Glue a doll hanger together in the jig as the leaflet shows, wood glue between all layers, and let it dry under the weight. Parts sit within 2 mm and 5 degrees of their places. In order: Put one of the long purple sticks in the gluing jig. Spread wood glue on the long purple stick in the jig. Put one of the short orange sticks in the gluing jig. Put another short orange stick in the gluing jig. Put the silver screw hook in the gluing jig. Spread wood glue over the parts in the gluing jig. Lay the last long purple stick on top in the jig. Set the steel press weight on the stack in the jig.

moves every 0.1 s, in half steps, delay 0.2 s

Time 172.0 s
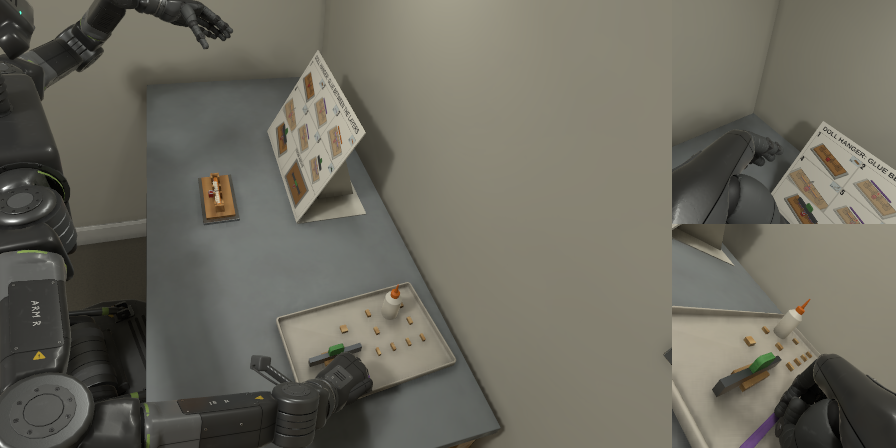C543 R529695350518597519564474572000t521543581i517551622m506543575r490540566l478539560e438627301 L441616536574561472470493405096t515512623i521394624m504394625r487393622l472396602e343639549

Ri497499499
Ri497500499
hold
Ri497500500
R497498501
hold
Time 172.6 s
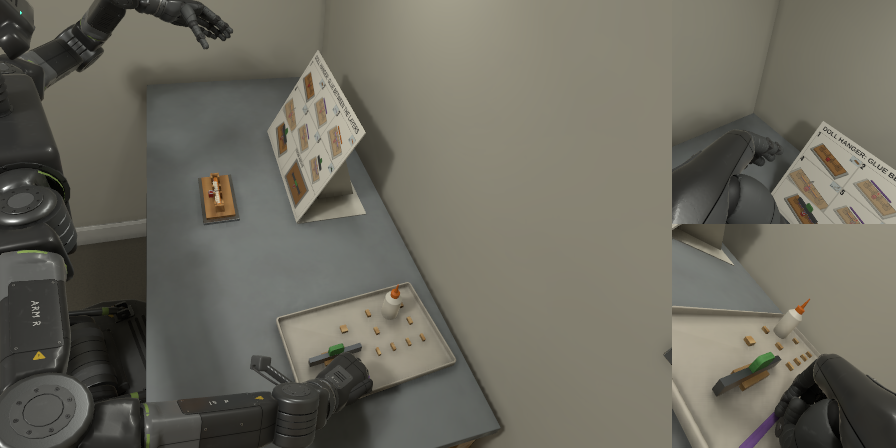C543 R529695350517597519564474572000t521543581i517552621m506543575r490540566l478539560e438627301 L441616536574561472470493405096t515512623i521394624m504394625r487393622l472396602e343639549

R501500504
R508498513
R516498522
R520498528
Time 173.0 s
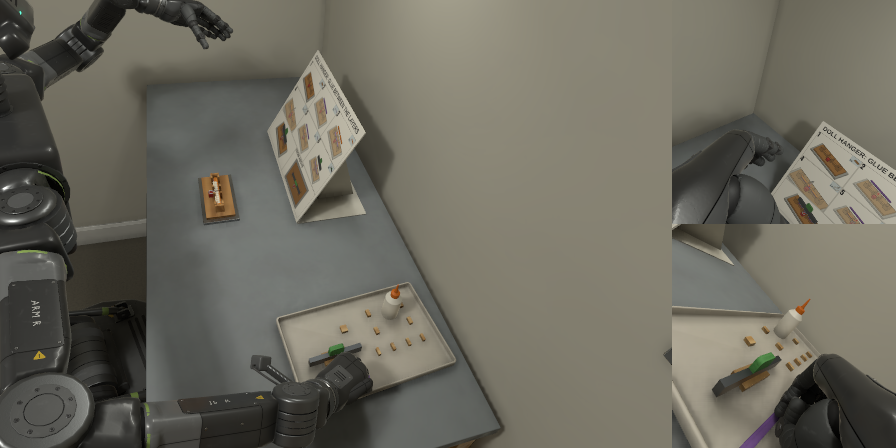C543 R529695350517597519564474572000t521543581i517551622m506543575r490540566l478539560e438627301 L441616536574561472470493405096t515512623i521394624m504394625r487393622l472396602e343639549

R520498528
R519496525
R519496525
R519496525
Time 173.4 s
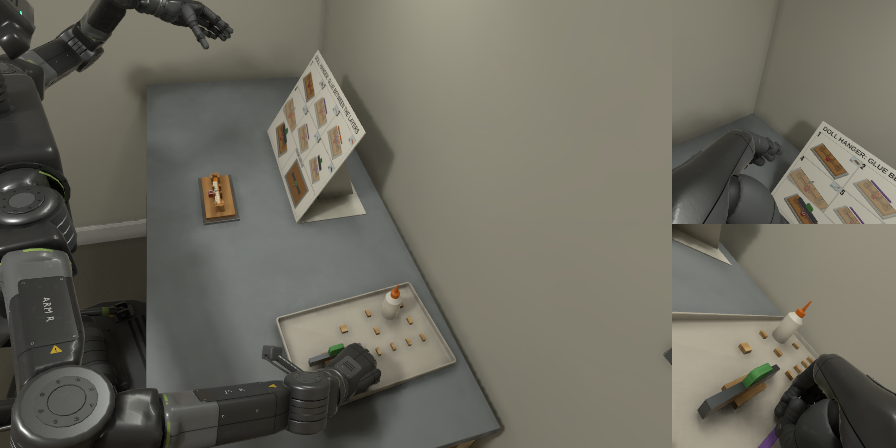C543 R534695355517597519564474572000t521543581i517551622m506543575r490540566l478539560e443627304 L441616536574561472470493405096t515512623i521394624m504394625r487393622l472396602e343639549

R515496524
hold
R501488504
R498472499
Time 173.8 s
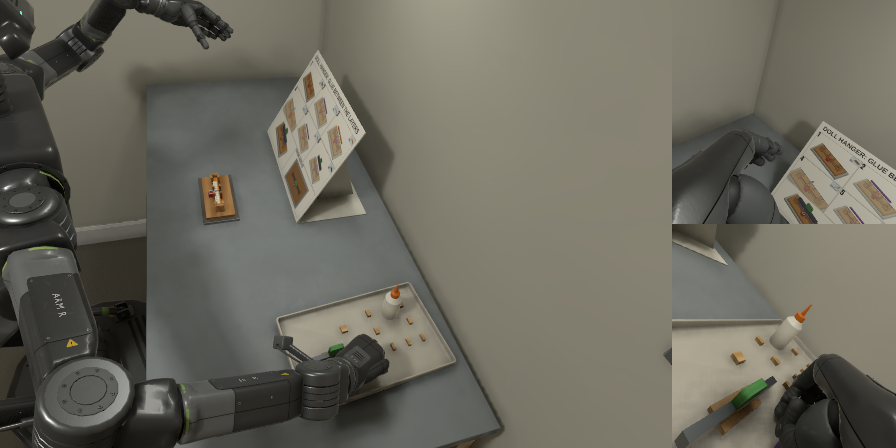C543 R537695360517597519564474572000t521543581i517551622m506543575r490540566l478539560e447627307 L441616536574561472470493405096t515512623i521394624m504394625r487393622l472396602e343639549

R498466499
hold
R497490501
hold
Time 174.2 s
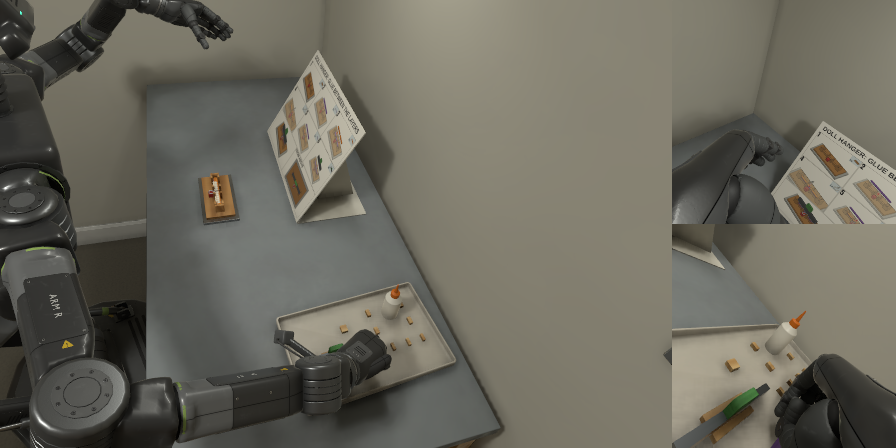C543 R537691360517597519564474572000t521543581i517551622m506543575r490540566l478539560e447627306 L441616536574561472470493405096t515512623i521394624m504394625r487393622l472396602e343639549

hold
R498480499
R498462499501500498500
R496450499500500494500
R493452496500500487500
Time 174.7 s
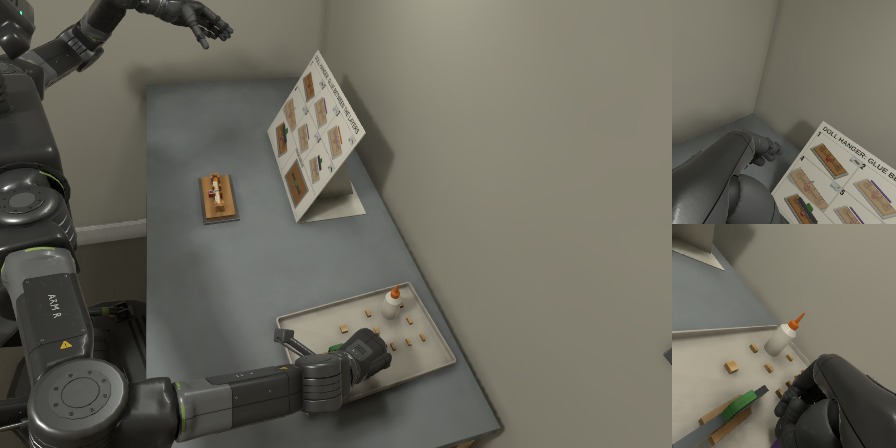C543 R537690360517597519564474572000t521543581i517551622m506543575r490540566l478539560e446627306 L441616536574561472470493405096t515512623i521394624m504394625r487393622l472396602e343639549

R486454491499500479500
R478460482496500473500e449506471
R470478469496500480500
R465500459499500496500
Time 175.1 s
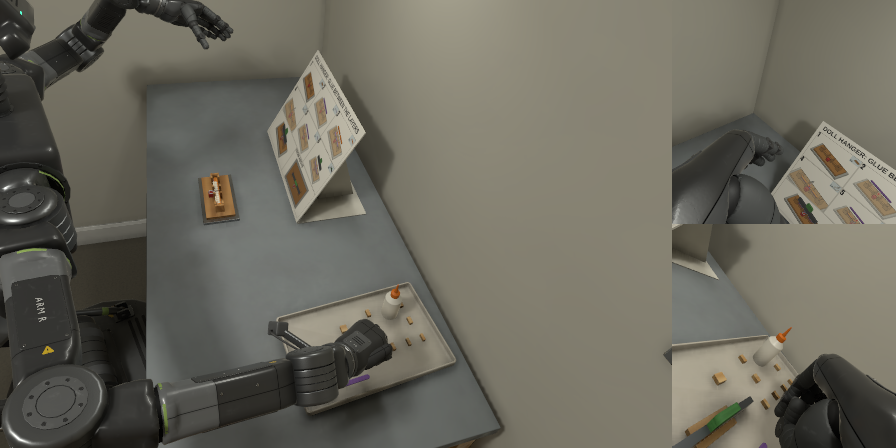C543 R537681359525595519562469572000t521543581i517551622m506543575r490540566l478539560e441626303 L441616536574561472470493405096t515512623i521394624m504394625r487393622l472396602e343639549

R472528464501500515500
R481544475504500527500
R492552487505500525500
R496546492503500516500
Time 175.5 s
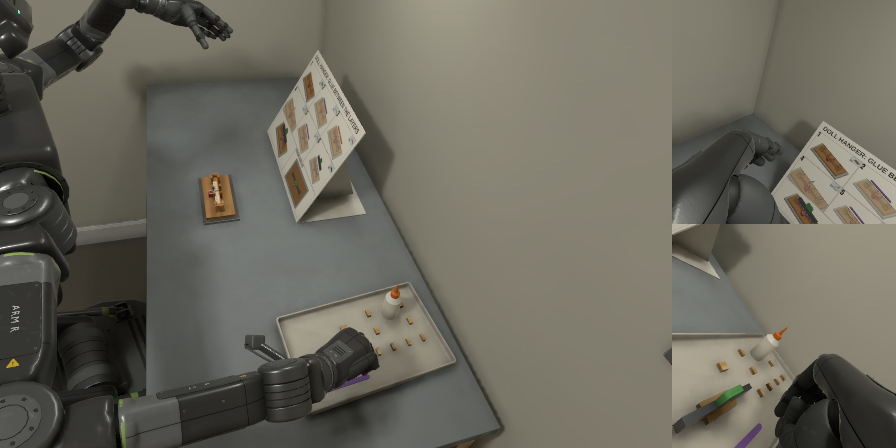C543 R531680352530594518561467573000t521543581i517551622m506543575r490540566l478539560e433627299 L441616536574561472470493405096t515512623i521394624m504394625r487393622l472396602e343638549

R499526497
R498508499499500502500
hold
hold
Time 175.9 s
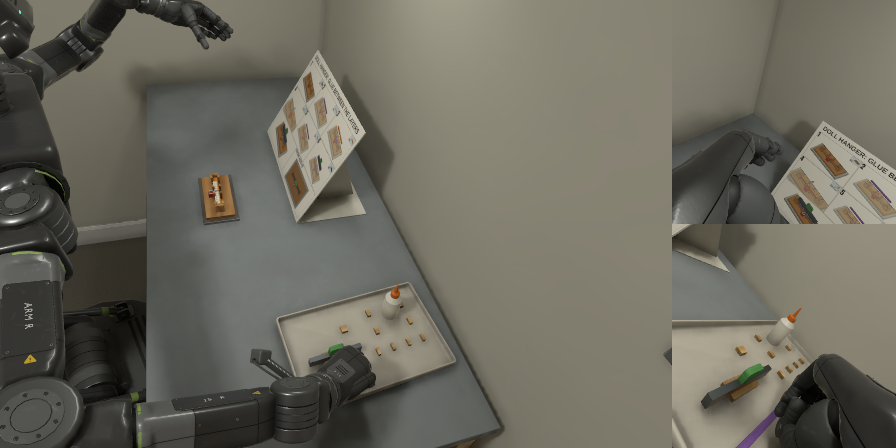C543 R530689350518596520564473572000t521543581i517551622m506543575r490540566l478539560e437627301 L441616536574561472470493405096t515512623i521394624m504394625r487393622l472396602e343638549

hold
R497500501
R497504501
R496508501499500502500
R497510501
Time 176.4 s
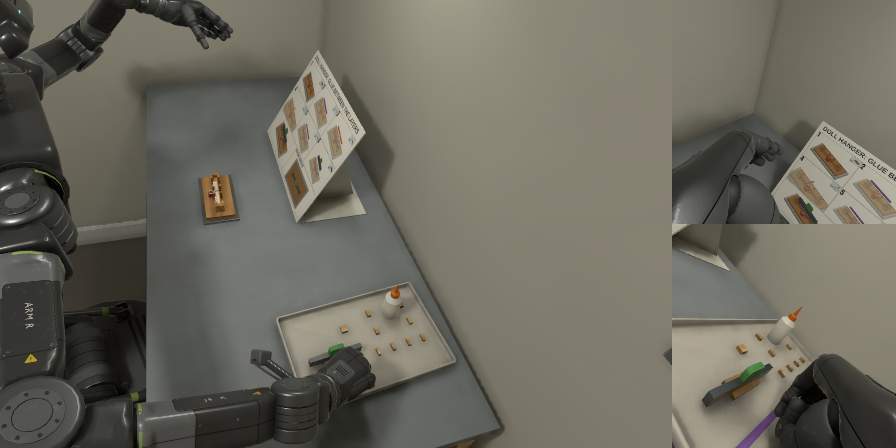C543 R530690350518596520564474572000t521543581i517552622m506543575r490540566l478539560e437627301 L441616536574561472470493405096t515512623i521394624m504394625r487393622l472396602e343638549

R496510501
R497508501
R497508501
R497506501
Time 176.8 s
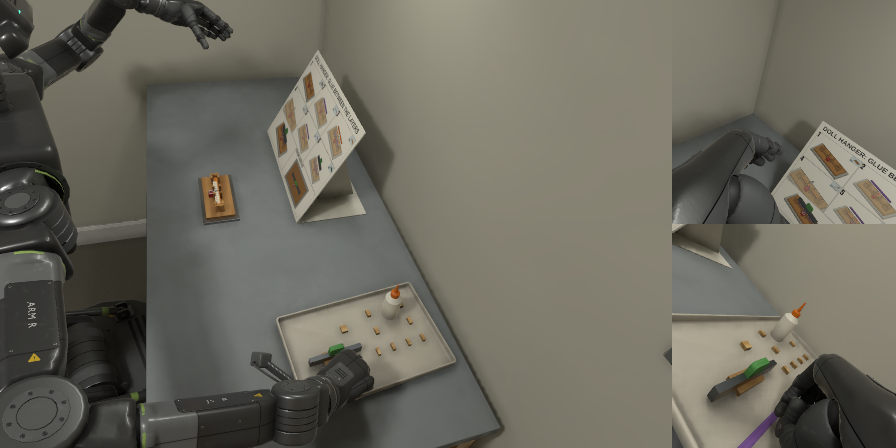C543 R529692350517597520565474572000t521543581i517552622m506543575r490540566l478539560e437627301 L441616536574561472470493405096t515512623i521394624m504394625r487393622l472396602e343638549

R497506501
R497506501
R500508500
R500508500
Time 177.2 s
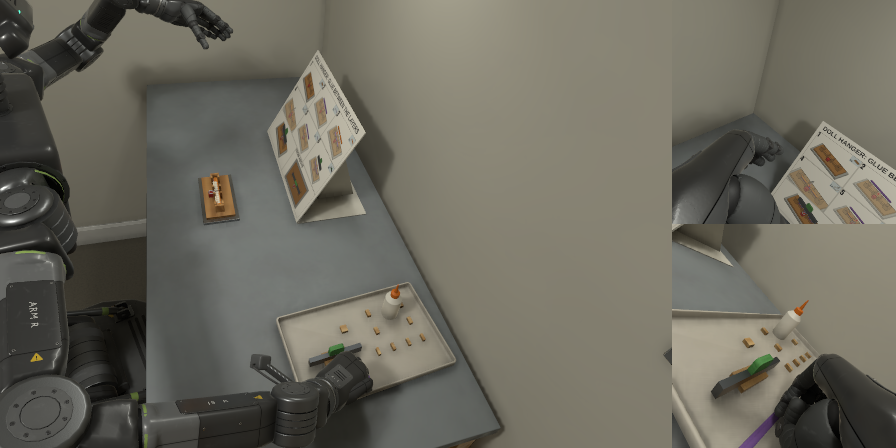C543 R529694350517597520564474572000t521543581i517552622m506543575r490540566l478539560e438628301 L441616536574561472470493405096t515512623i521394624m504394625r487393622l472396602e343638549

R497498501
R498496499
hold
Ri497499499
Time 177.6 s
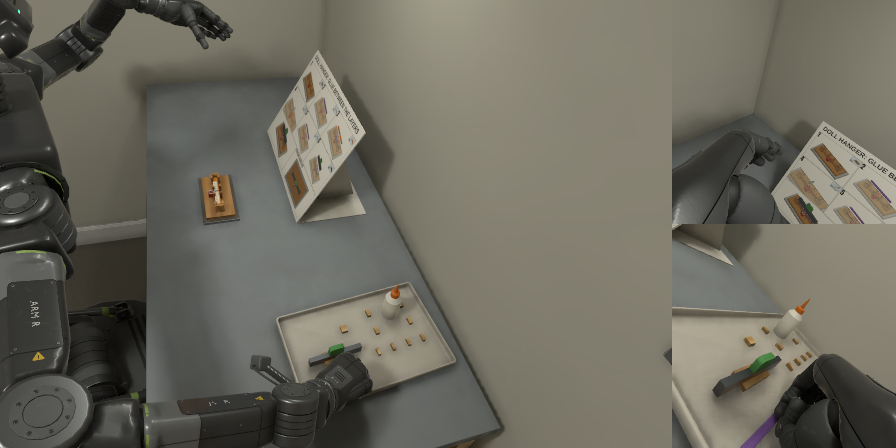C543 R529695350517597520564474572000t521543581i517551622m506543575r490540566l478539560e438628301 L441616536574561472470493405096t515512623i521394624m504394625r487393622l472396602e343638549

Ri497498498
Ri497498499
Ri497500500
R497498501
R499498502i497501500
R505498510
R513498519i497500500
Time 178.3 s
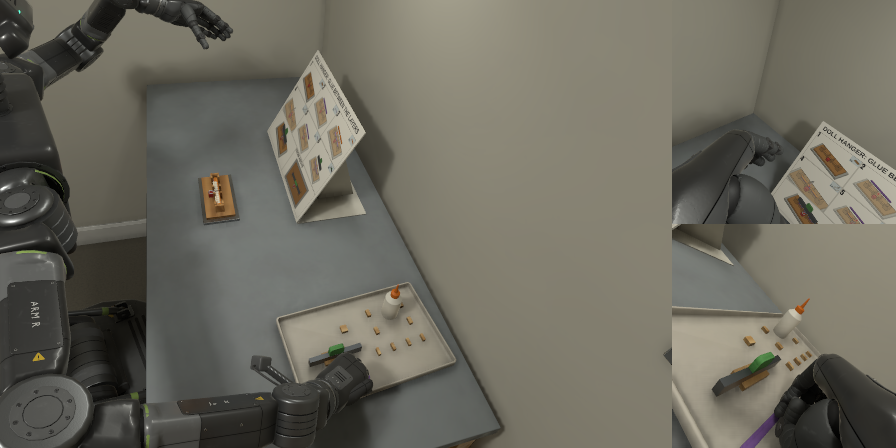C543 R529695350517597520564474572000t521543581i517551622m506543575r490540566l478539560e438628301 L441616536574561472470493405096t515512623i521394624m504394625r487393622l472396602e343638549

R517498525
R519498525
R519498527
R519496527
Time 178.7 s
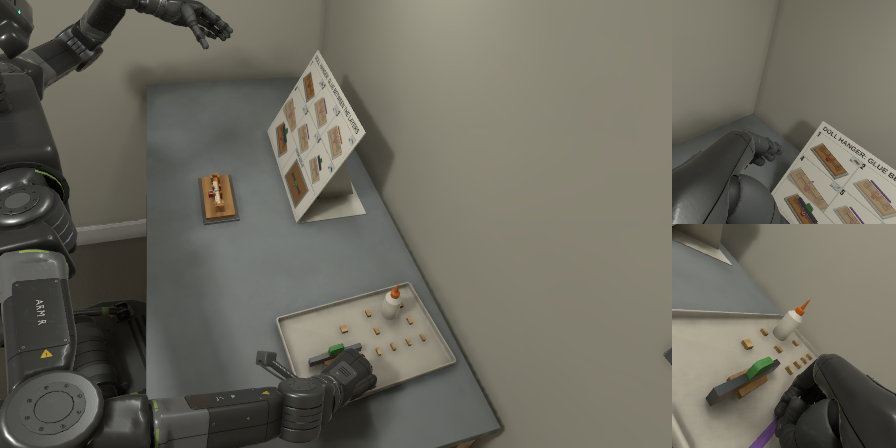C543 R531695353517597520564474572000t521543581i517552622m506543575r490540566l478539560e441627303 L441616536574561472470493405096t515512623i521394624m504394625r487393622l472396602e343638549

R519496525
R517496525
R511498518
R503496509
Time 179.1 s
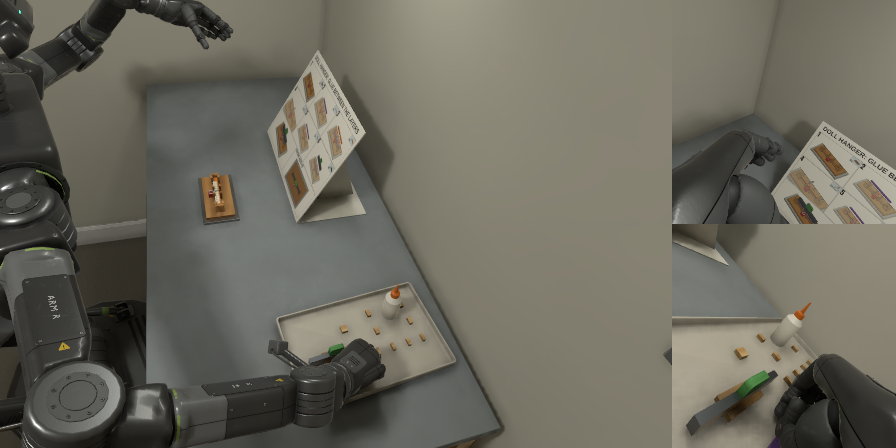C543 R536695358517597520564474572000t521543581i517552622m506543575r490540566l478539560e446627306 L441616536574561472470493405096t515512623i521394624m504394625r487393622l472396602e343638549

R499482502
R498466499
R498468499
hold
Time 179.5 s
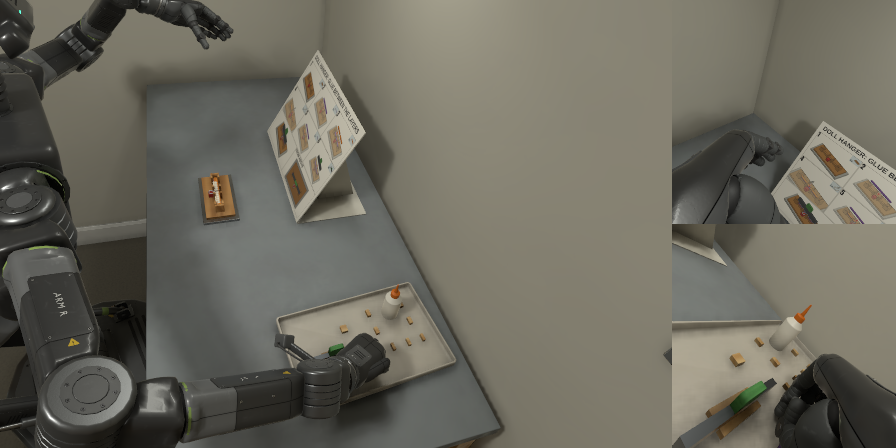C543 R537694360517597520565474572000t521543581i517552622m506543575r490540566l478539560e448627307 L441616536574561472470493405096t515512623i521394624m504394625r487393622l472396602e343638549

R497494501
hold
hold
R497478501
R497462501
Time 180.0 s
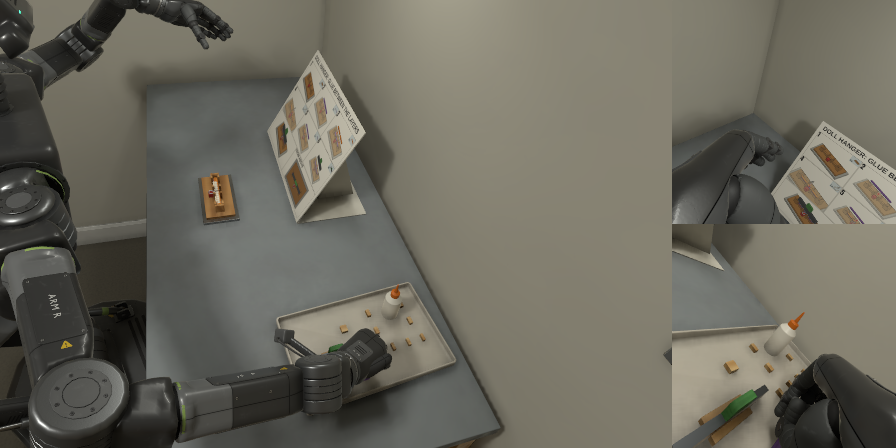C543 R537691360517597519564474572000t521543581i517552622m506543575r490540566l478539560e447627306 L441616536574561472470493405096t515512623i521394624m504394625r487393622l472396602e343638549

R496452499500500494500
R493452496498500487500
R487454489497500478500
R478458482496500473500e447508470
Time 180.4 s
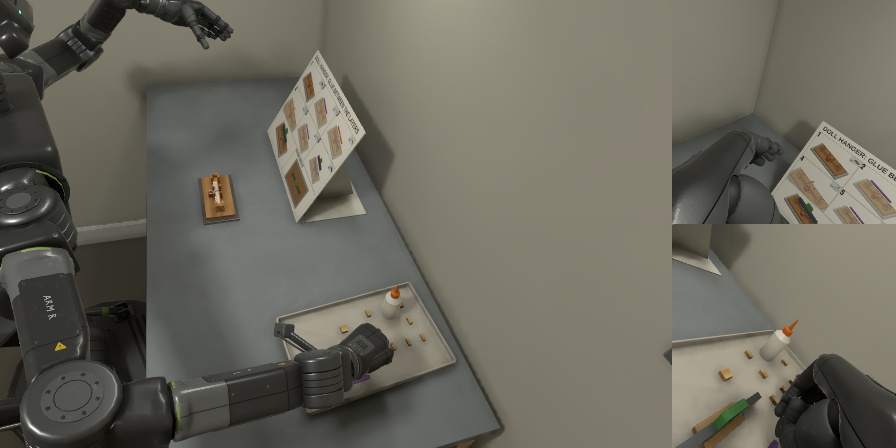C543 R537685360518596520564474572000t521543581i517552622m506543575r490540566l478539560e445627305 L441616536574561472470493405096t515512623i521394624m504394625r487393622l472396602e343638549

R470478469496500480500
R467498460498500493500
R472526462502498513500
R481544473505498525500
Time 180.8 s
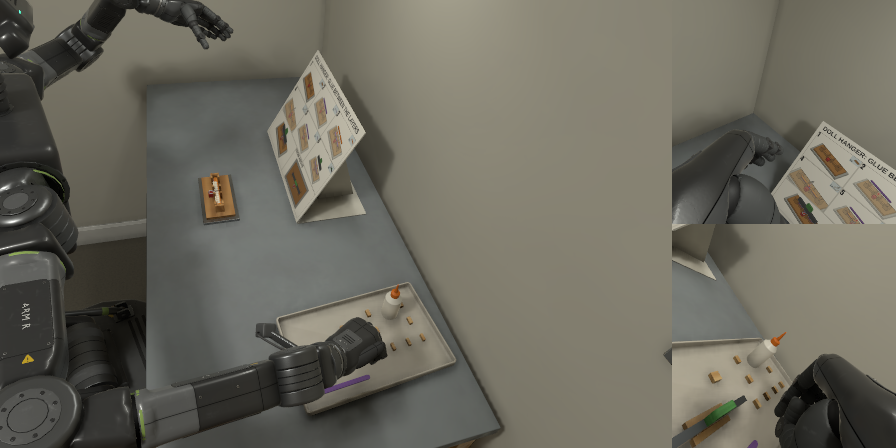C543 R534678356532593517560466573000t521543581i517552622m506543575r490540566l478539560e436628300 L441616536574561472470493405096t515512623i521394624m504394625r487393622l472396602e343638549

R492552487505500525500
R496548494503500518500
R497530497
R498508499499500502500
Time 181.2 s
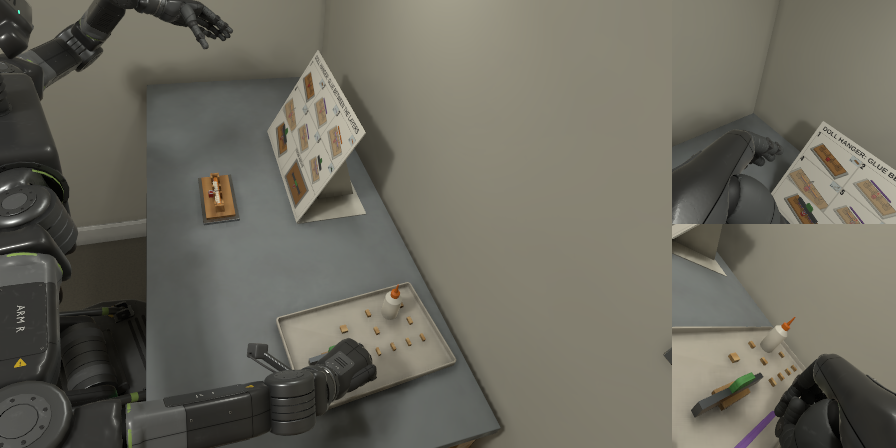C543 R530685350521596519563472572000t521543581i517552622m506543575r490540566l478539560e435628300 L441616536574561472470493405096t515512623i521394624m504394625r487393622l472396602e343638549

hold
hold
R497498501
hold
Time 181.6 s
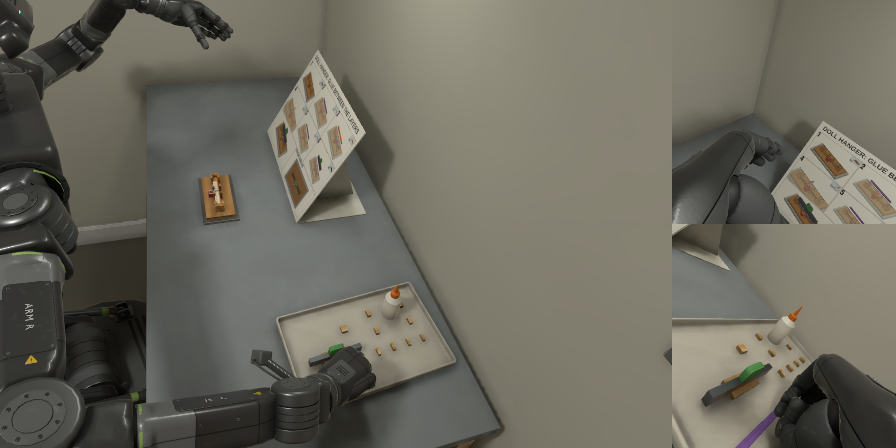C543 R530689350518596519564474572000t521543581i517552622m506543575r490540566l478539560e437628301 L441616536574561472470493405096t515512623i521394624m504394625r487393622l472396602e343638549

hold
R499498502
R499500502
hold
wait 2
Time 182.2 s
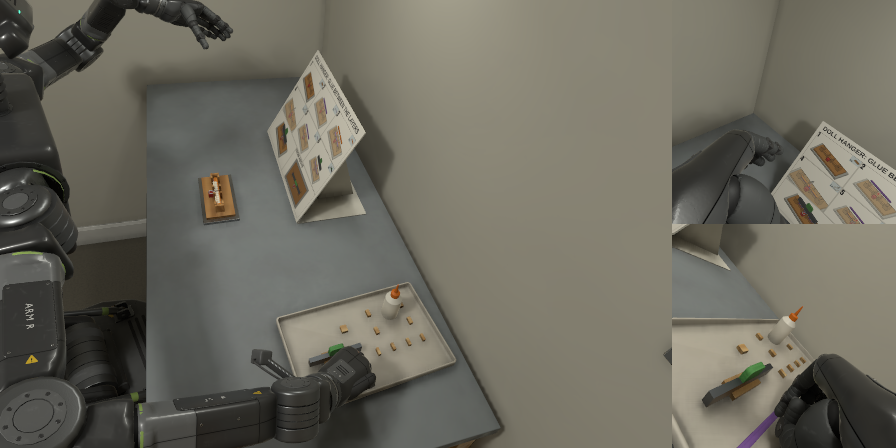C543 R530690350518597519564474572000t521543581i517552622m506543575r490540566l478539560e437628301 L441616536574561472470493405096t515512623i521394624m504394625r487393622l472396602e343638549

hold
R497500501
R496506499
R496508499
R496508499
R497508501
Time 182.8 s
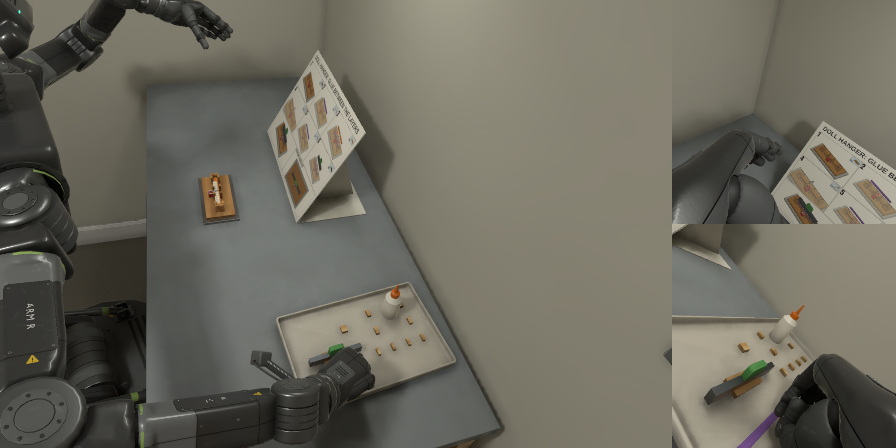C543 R530691350518597519564474572000t521543581i517552622m506543575r490540566l478539560e437628301 L441616536574561472470493405096t515512623i521394624m504394625r487393622l472396602e343638549

R497508501499500502500
R497508501
R497508501
R497508501
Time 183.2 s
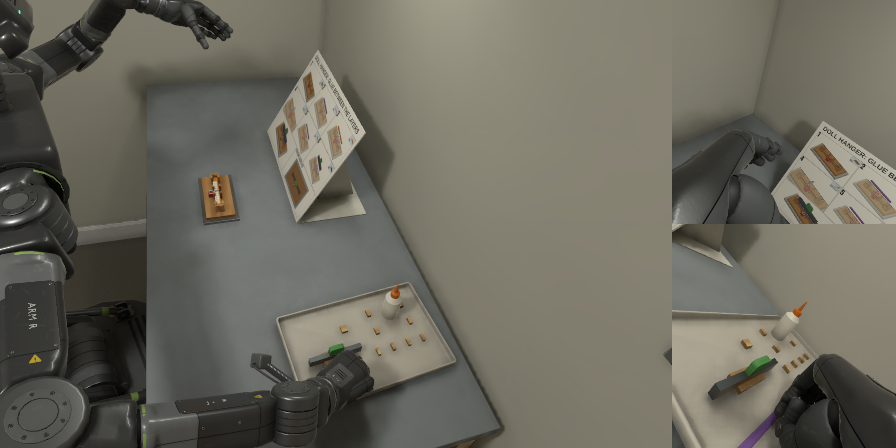C543 R529693350517597519564474572000t521543581i517552622m506543575r490540566l478539560e437628301 L441616536574561472470493405096t515512623i521394624m504394625r487393622l472396602e343638549

R497506501
R500506500
R497496501
R498496499
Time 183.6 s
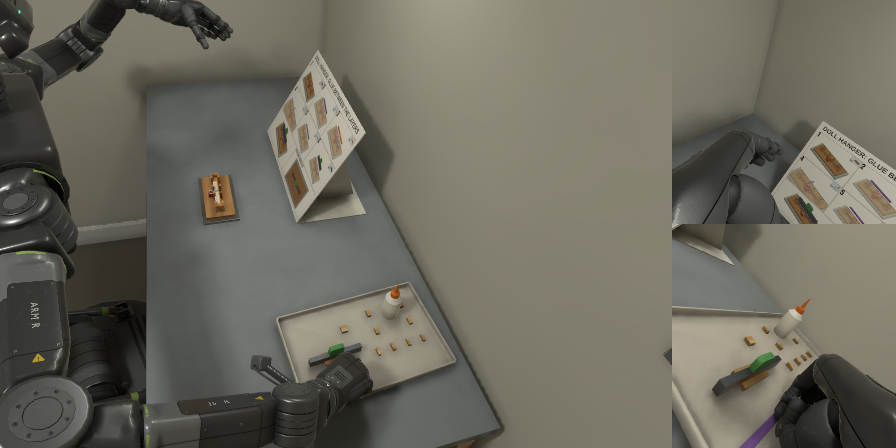C543 R529695350517597519564474572000t521543581i517552622m506543575r490540566l478539560e438628301 L441616536574561472470493405096t515512623i521394624m504394625r487393622l472396602e343638549

Ri497499499
Ri497500499
hold
hold
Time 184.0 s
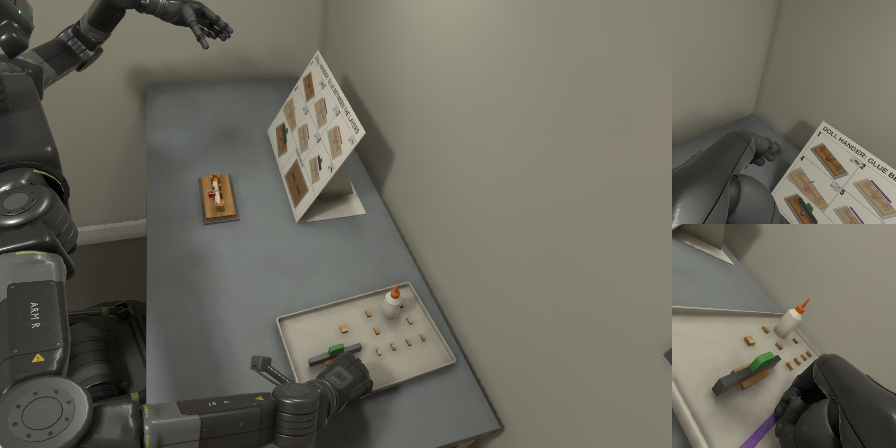C543 R529695350517597519564475572000t521543581i517551622m506543575r490540566l478539560e438628301 L441616536574561472470493405096t515512623i521394624m504394625r487393622l472396602e343638549

R499498502
Ri497500500
R507498511
R515498519
R519498527
R519498527
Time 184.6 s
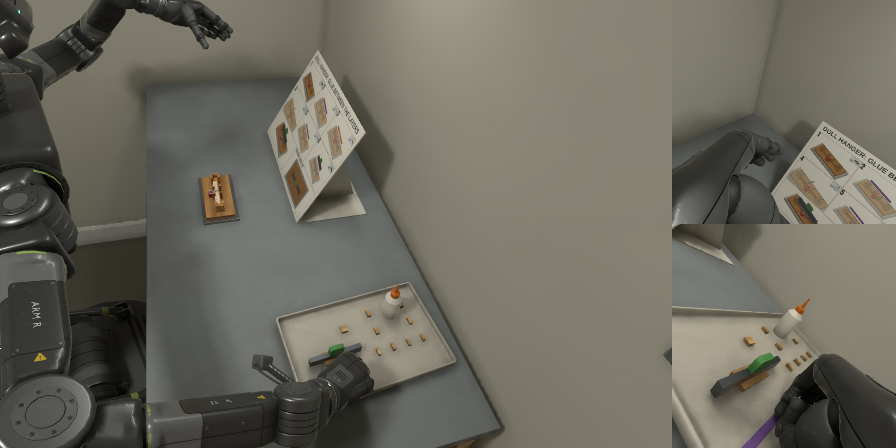C543 R530695351517597519564474572000t521543581i517552622m506543575r490540566l478539560e439628302 L441616536574561472470493405096t515512623i521394624m504394625r487393622l472396602e343638549

R519496527
R519496525
R517496525
R515498524
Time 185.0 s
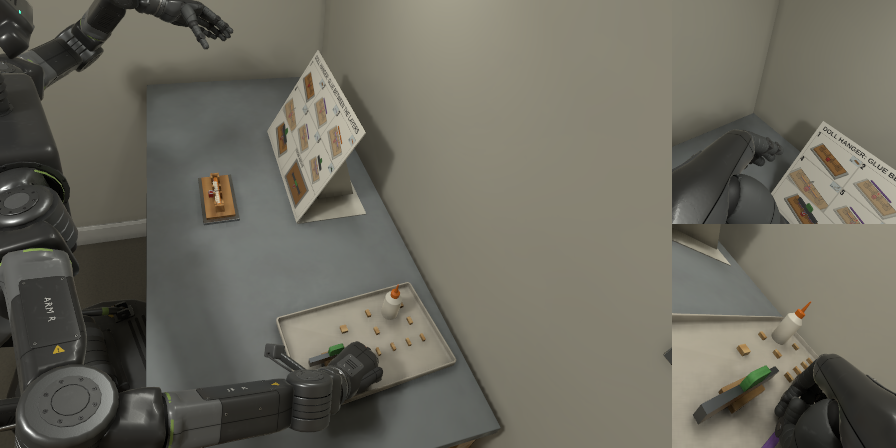C543 R534695356517597519564475572000t521543581i517552622m506543575r490540566l478539560e444628304 L441616536574561472470493405096t515512623i521394624m504394625r487393622l472396602e343638549

R510498516
R504494508
R500478500
R498466499
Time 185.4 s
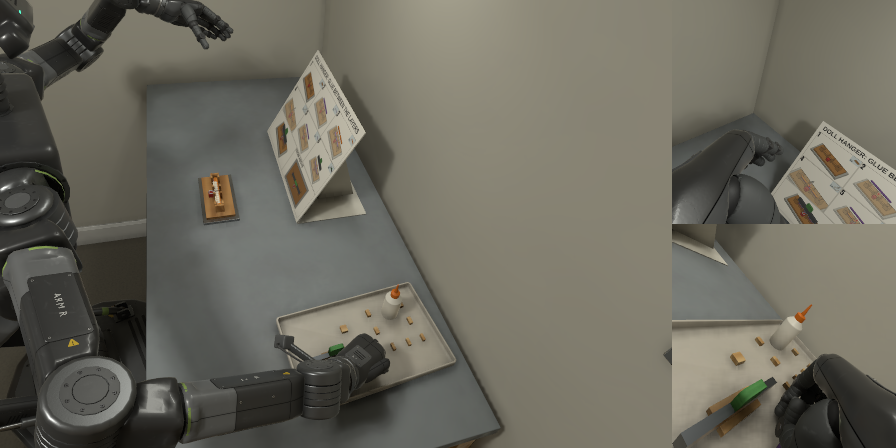C543 R537695360517597519564475572000t521543581i517552622m506543575r490540566l478539560e448627307 L441616536574561472470493405096t515512623i521394624m504394625r487393622l472396602e343638549

R498470499
hold
hold
hold
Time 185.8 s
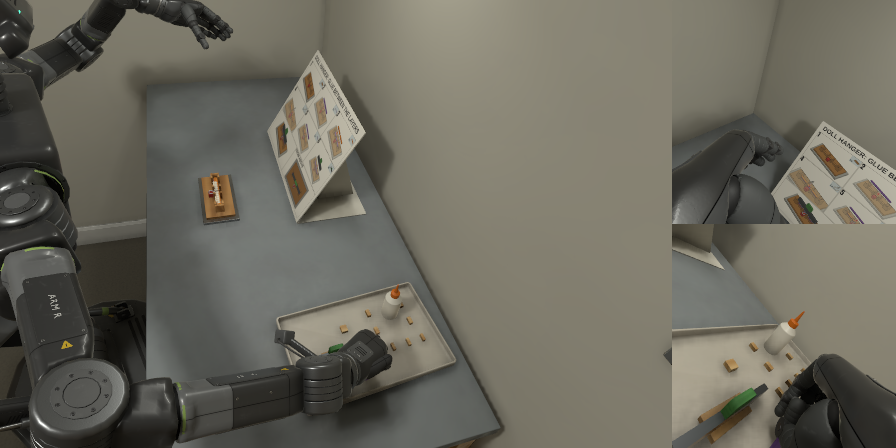C543 R538691360517597519564474572000t521543581i517552622m506543575r490540566l478539560e447627306 L441616536574561472470493405096t515512623i521394624m504394625r487393622l472396602e343638549

R497480501
R496462501501500498500
R494450500500500494500
R491452495498500487500
R486454491497500478500
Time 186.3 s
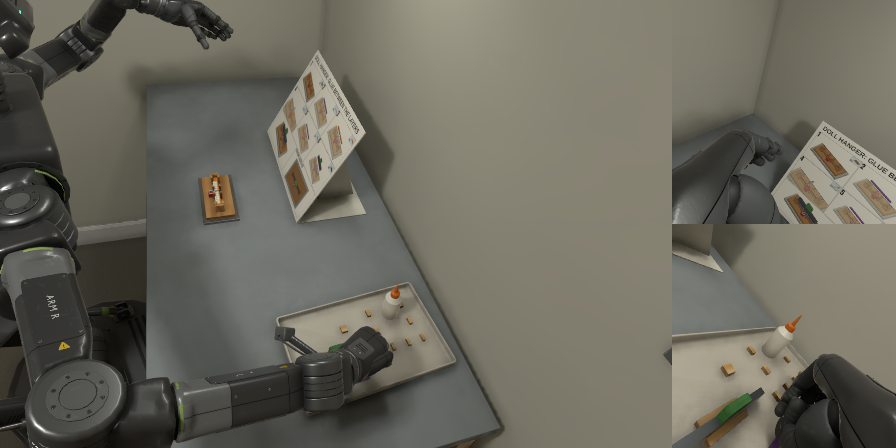C543 R538689360517597519564474572000t521543581i517552622m506543575r490540566l478539560e446627306 L441616536574561472470493405096t515512623i521394624m504394625r487393622l472396602e343638549

R480460483496500473500e449510471
R470478469498500480500
R466500462500500494500
R470528463502500513500
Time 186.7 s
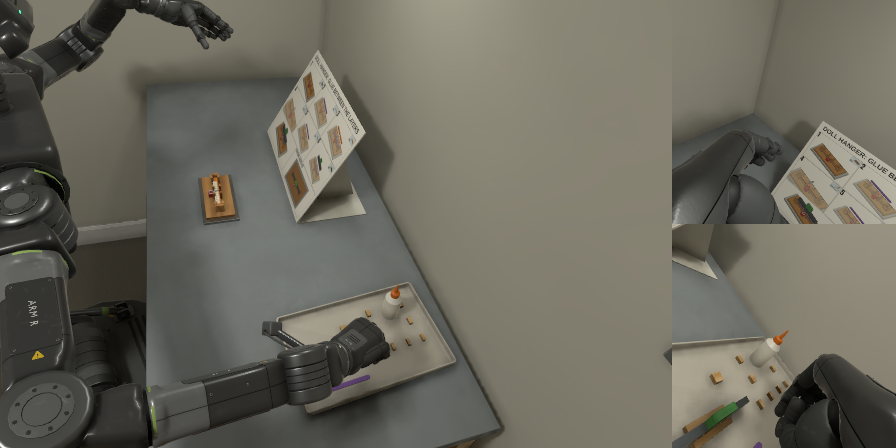C543 R536679358529594517560468573000t521543581i517552622m506543575r490540566l478539560e438627301 L441616536574561472470493405096t515512623i521394624m504394625r487393622l472396602e343638549

R481544475504500527500
R492552485504500527500
R496548492503500518500
R499528497
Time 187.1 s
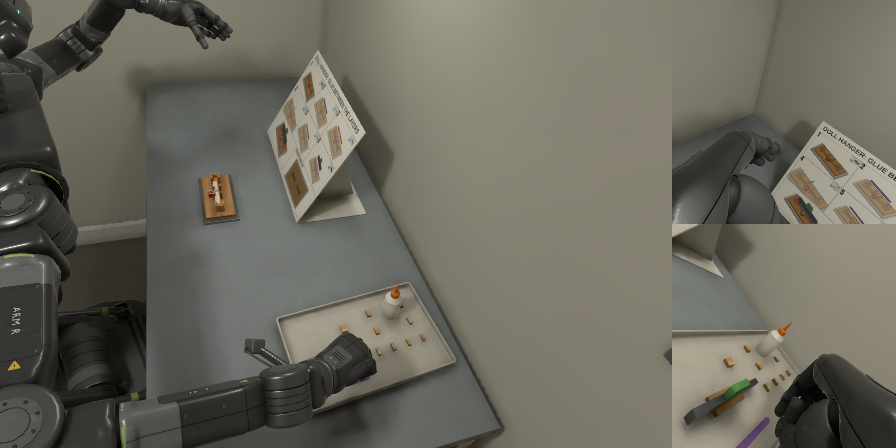C543 R530681352528594518561468573000t521543581i517552622m506543575r490540566l478539560e433629299 L441616536574561472470493405096t515512623i521394624m504394625r487393622l472396602e343638549

R497508501
hold
hold
hold
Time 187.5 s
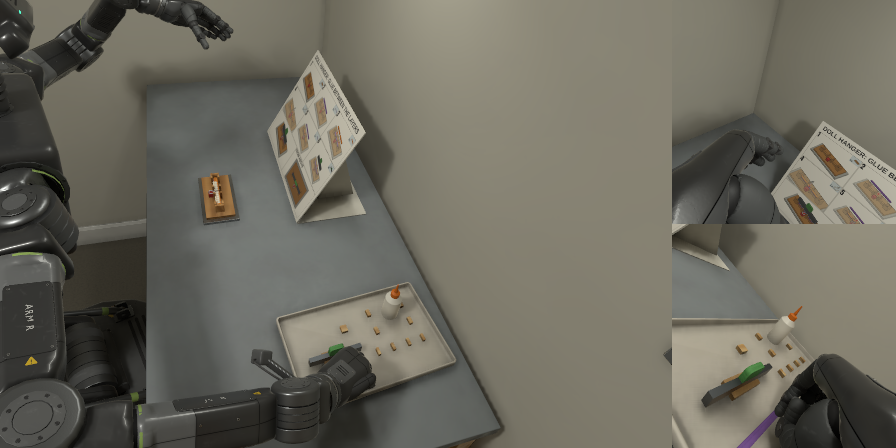C543 R530690350518596520564474572000t521543581i517552622m506543575r490540566l478539560e436629301 L441616536574561472470493405096t515512623i521394624m504394625r487393622l472396602e343638549

hold
R498498499
R498502499
R498506499
R497508501
R497508501
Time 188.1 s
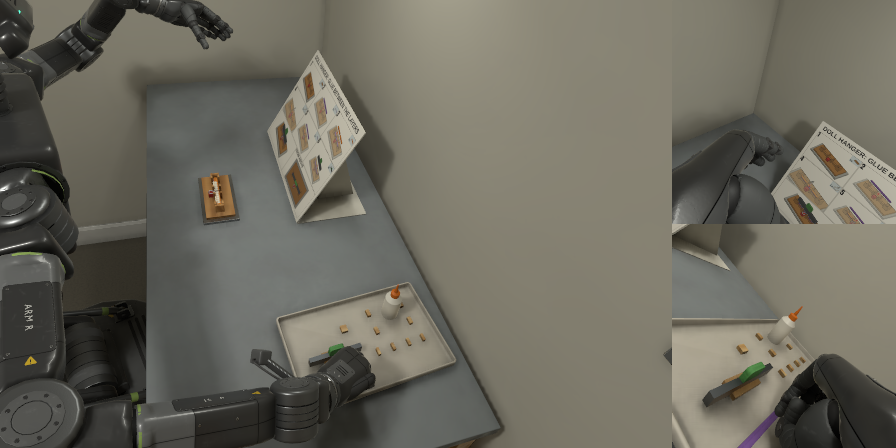C543 R530690350518596519564474572000t521543581i517552622m506543575r490540566l478539560e436629301 L441616536574561472470493405096t515512623i521394624m504394625r487393622l472396602e343638549

R496508501
R496508499
R498508499
R500508500
